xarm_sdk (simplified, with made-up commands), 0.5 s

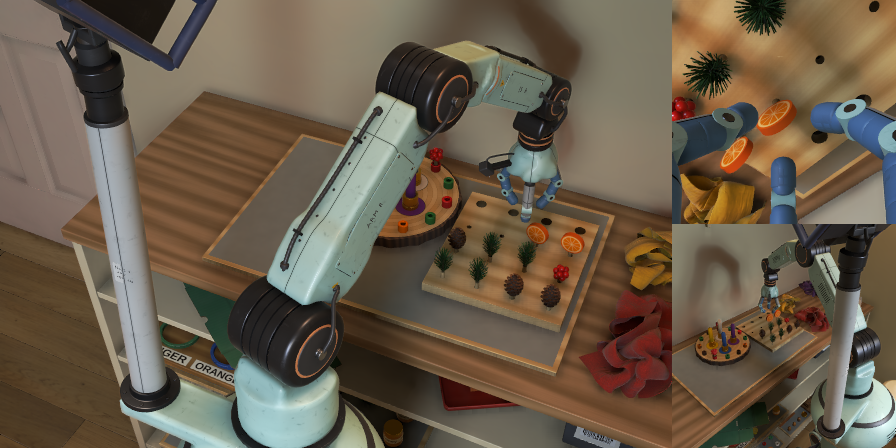R 562 -167 138, 2 0 -100, 97 25 2, 39, tips 0 -27 147, 24 14 146, -24 13 146. Base. Camera -690 -456 1258, 64 35 -68, 45 -89 -4
arm.set_servo_cartesian([562.3, -167.0, 138.4, 178.7, 0.3, 104.2])
arm.set_gripper_position(235)
arm.move_thumb(0.0, -27.4, 146.8)
arm.move_index(24.1, 14.2, 146.3)
arm.move_middle(-24.0, 13.4, 146.3)
base.move(0.0, 0.0, 0.0)

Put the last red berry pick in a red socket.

arm.set_servo_cartesian([509.1, -254.1, 100.6, 179.6, 0.2, 88.0])
arm.move_index(24.5, 14.2, 146.3)
arm.move_middle(-24.8, 14.0, 146.4)
